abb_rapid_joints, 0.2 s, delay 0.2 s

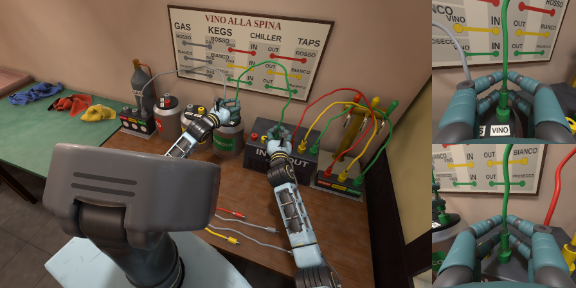R joints 39 8 -43 83 -16 -27 136, 691 25 234, 92 40 -3, 40 -92 0, 3, tips 18 -9 130, 19 11 130, -19 14 131, -19 -12 131. L joints 28 19 -13 98 9 -33 107, 705 226 278, 99 -13 -3, -13 -99 3, 3, tips 19 11 128, 19 -8 128, -19 -13 129, -19 13 130. Torso joints 688. Base. Camera 17 -119 806, 60 38 -70, 53 -85 -1
T_ROB_R: MoveAbsJ [38.9,8.1,-43.0,83.2,-16.4,-26.6,135.6], vmax, fine, tool0;
T_ROB_R: g_MoveTo 3.5;
T_ROB_R: Set_thumb [18.2,-8.9,129.7];
T_ROB_R: Set_index [18.6,10.8,129.9];
T_ROB_R: Set_middle [-18.6,13.9,130.9];
T_ROB_R: Set_ring [-18.6,-12.1,130.8];
T_ROB_L: MoveAbsJ [27.6,19.4,-12.7,97.7,8.9,-32.6,107.0], vmax, fine, tool0;
T_ROB_L: g_MoveTo 2.6;
T_ROB_L: Set_thumb [18.7,11.1,128.5];
T_ROB_L: Set_index [18.6,-7.7,127.7];
T_ROB_L: Set_middle [-18.6,-13.2,129.2];
T_ROB_L: Set_ring [-18.6,13.0,129.6];
Set_torso [687.8];
Set_base [0.0,0.0,0.0];

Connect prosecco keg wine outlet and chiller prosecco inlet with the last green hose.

T_ROB_R: MoveAbsJ [37.1,5.4,-41.0,77.6,-20.5,-21.6,136.4], vmax, fine, tool0;
T_ROB_R: g_MoveTo 0.0;
T_ROB_R: Set_thumb [18.2,11.6,118.2];
T_ROB_R: Set_index [18.6,-21.1,108.9];
T_ROB_R: Set_middle [-18.6,-21.8,107.9];
T_ROB_R: Set_ring [-18.6,23.1,107.9];
T_ROB_L: MoveAbsJ [26.6,18.4,-13.0,93.4,8.4,-27.8,106.3], vmax, fine, tool0;
T_ROB_L: g_MoveTo 0.0;
T_ROB_L: Set_thumb [18.7,-8.0,118.4];
T_ROB_L: Set_index [18.6,18.2,111.5];
T_ROB_L: Set_middle [-18.6,17.8,110.8];
T_ROB_L: Set_ring [-18.6,-19.8,109.5];
Set_base [0.1,0.2,0.0];
